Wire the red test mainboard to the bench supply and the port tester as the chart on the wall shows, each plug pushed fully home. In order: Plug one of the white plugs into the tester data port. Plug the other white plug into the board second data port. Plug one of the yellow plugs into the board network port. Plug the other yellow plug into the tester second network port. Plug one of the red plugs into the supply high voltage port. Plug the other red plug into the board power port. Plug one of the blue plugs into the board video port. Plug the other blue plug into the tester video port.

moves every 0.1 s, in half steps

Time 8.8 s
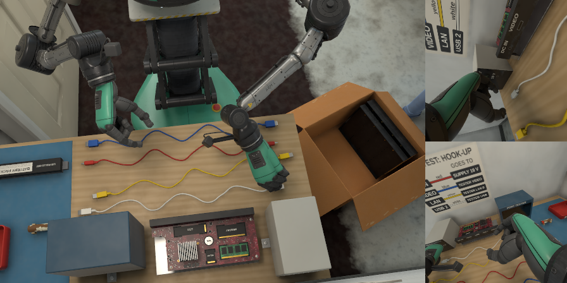C568 R462693331568569474462502408022t515519624i516570625m506543574r490540567l478539559e382714401 L544736320559581503487505599025t515483625i516429626m506456574r490460566l478461559e570677403

R465530477503490536500t500505500i500499500 L500518496t500499500
R467530477503488538500t501506499i501489498m500500499r500500499l501500499 Lt501493499i501512498m500500499r500500499l501500499
R467530477503490538500t500501500i500499500m500500501l501500500 Lt500499500i499501500m500500501r501500500l501500500
R465532477503490536500t500502500i500499500m500500501 Lt500495499i500504499m500500501
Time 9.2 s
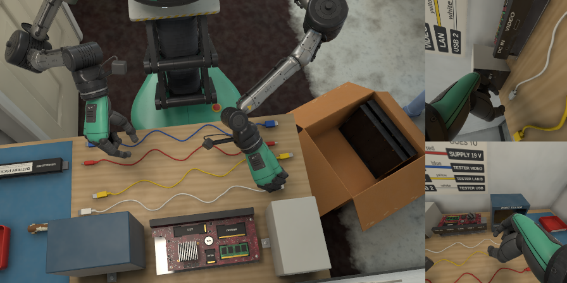C568 R453700326548585480469495405014t516525624i516565625m506543574r490540566l479539559e378709399 L544737320559581503487506599017t516477624i516435625m506456574r490460566l479461559e570678403

R465530475503490536500t501514497i501489497m500500499r500501498l500500499 Lt501484497i501511497m500500498r500500498l500499499
R467530475503490536500t500501500i499501500m500501500r500501500l500500501 Lt499498500i499497500m500501500r499500500l500500501
R467532477503490538500t500505499i500496499l500501500 Lm500500501
R467532477503490538500t499495502i499508502m500500501r500500501l500500501 L500500500m500500502r500500501l500500501
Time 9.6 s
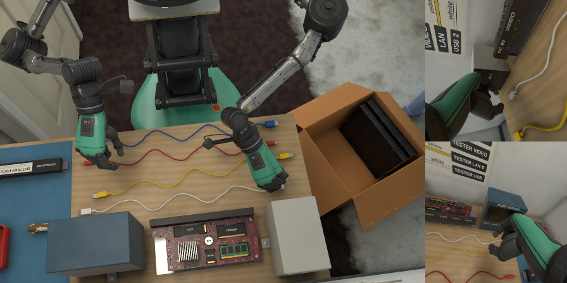C568 R445707321525596485479491403008t516530623i516562624m506544574r490541566l479539559e377705397 L544737320559581503487506599014t515474624i515433625m506457574r490460566l479461560e570678403

R467532477503490536500i499504501 Lt500503501
R467532477503490536500
R467532477503490536500
R467534477503490538500
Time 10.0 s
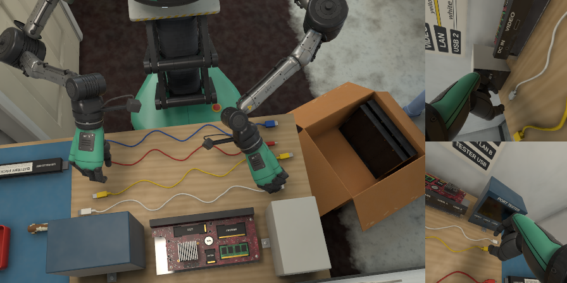C568 R437714316499599489489489401013t515527625i515566625m506544574r490541566l478539560e377702396 L544737319559581503487506599017t515475625i515431625m506456575r490460566l478461560e570678403

R469534477501490538500e500486492
R469536475501490536500
R467536475503490536500
R469540475503490536500
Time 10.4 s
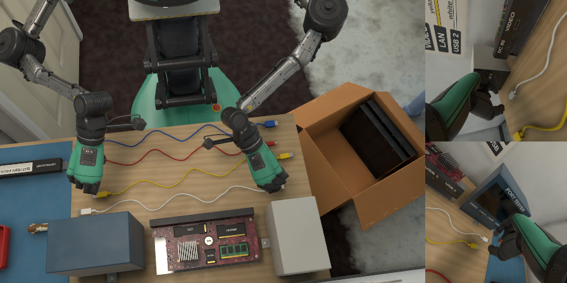C568 R429722311473596490499490401013t515527625i515566625m506544574r490541566l478539560e378700394 L544737319559581503487506599017t515475625i515431625m506456575r490460566l478461560e570678403

R471544475503490536500
R473550475503490536500
R477552473501490534500
R479552476501490530500
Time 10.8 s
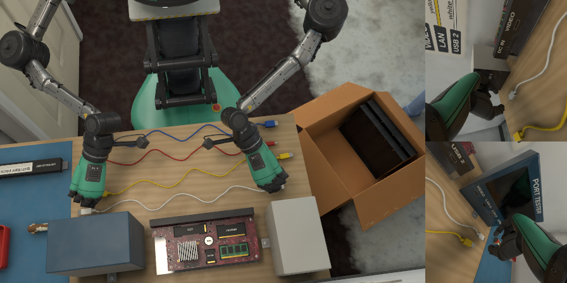C568 R423731306452587490508493401013t515527625i515566625m506544574r490541566l478539560e381700392 L544737319559581503487506599017t515475625i515431625m506456575r490460566l478461560e570678403

R484542480502492522500
R490528488500496516500
R494512494
hold
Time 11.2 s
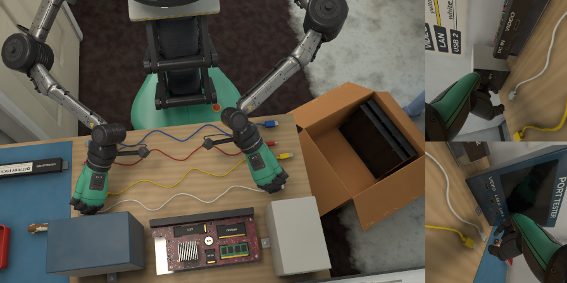C568 R420738303442581488512494401013t515527625i515566625m506544574r490541566l478539560e383701391 L544738319559581503487506599017t515475625i515431625m506456575r490460566l478461560e570678403

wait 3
R500500500
R500502498500498500500t500498499i500502500 L500502500
R500514492i500503500 L498516494
R498528484500498500500t500498500 L498532488500502500500
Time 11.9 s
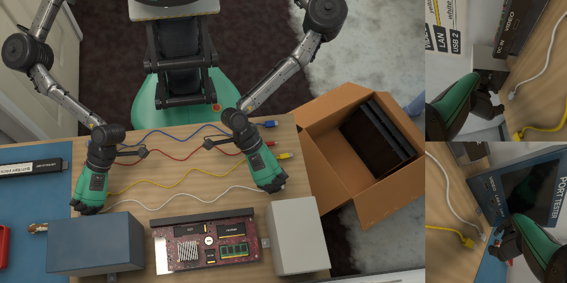C568 R420739302442581488513494401014t515526624i515568625m506544574r490541566l478539560e383702392 L543739319559581503487506599017t515475625i515431625m506456575r490460566l478461560e569678402

R500538482500498500500 L498544488
R500540486500498500500 L498546490
R500534494500498500500 L498538494
R500524500e500502502 L500526500
